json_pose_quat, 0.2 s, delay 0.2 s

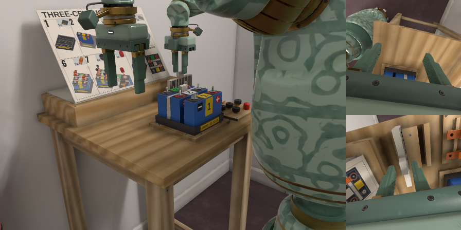R 567 -169 112, 1 1 -100, -100 0 -1, 30. L 355 255 184, -1 0 -100, 100 0 -1, 80. Base. Camera -107 615 336, 63 -69 -36, -74 -67 -2
{"right": {"position": [0.567, -0.169, 0.112], "rotation": [0.005, -0.708, 0.706, 0.000], "gripper": 0.030}, "left": {"position": [0.355, 0.255, 0.184], "rotation": [0.003, -0.709, -0.706, 0.003], "gripper": 0.080}, "base": [0.000, 0.000, 0.000]}

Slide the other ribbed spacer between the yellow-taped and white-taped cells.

{"right": {"position": [0.567, -0.169, 0.102]}}
